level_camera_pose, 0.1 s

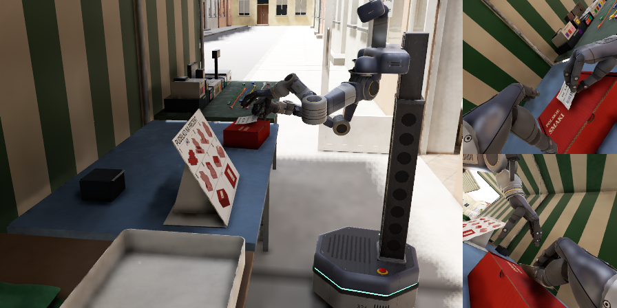R 125 472 2044, -66 47 -59, -35 -88 -31, 0, tips 15 40 124, 20 51 125, 4 52 125, -12 51 122, -27 49 109. L 106 431 1942, -41 90 13, 71 41 -58, 96, tips 15 12 123, 21 -104 125, 4 -106 125, -12 -107 122, -28 -103 103. Base. Camera 1398, 0 31 95, 100 1 0
R531618761434547441465412469000t500500500i500500500m500500500r500500500l500500500 L527608735459590513571541442096t500500500i500500500m500500500r500500500l500500500 B500500500

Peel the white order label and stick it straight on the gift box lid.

R531619761436547439466412468000t502509497i500490496m500499499r500498499 Li500498500m500501501l500499499
